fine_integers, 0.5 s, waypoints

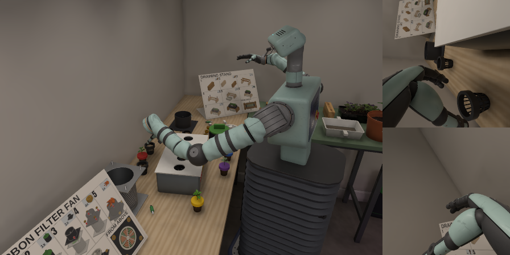R 442 -480 388, 62 77 -15, 78 -62 5, 81, tips 13 -10 103, 18 89 104, 3 90 105. L 656 189 95, 53 0 -85, 0 100 0, 71, tips 12 3 104, 20 -81 105, 5 -81 105. Base. Camera -149 1176 829, 44 -76 -47, -87 -50 -1
44224,-47977,38806,-18189,-9299,-16081,8060,1260,-1034,10330,1784,8897,10429,338,8961,10529,65606,18927,9534,-32,25842,-48,7110,1224,264,10425,1974,-8143,10544,508,-8069,10500,0,0,0

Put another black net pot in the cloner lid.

44229,-47982,38800,-18187,-9301,-16079,8060,1258,-1031,10331,1785,8896,10429,337,8961,10529,68051,18918,5570,-15,25774,26,7171,1231,298,10427,1968,-8186,10539,503,-8119,10497,-9,-2,1
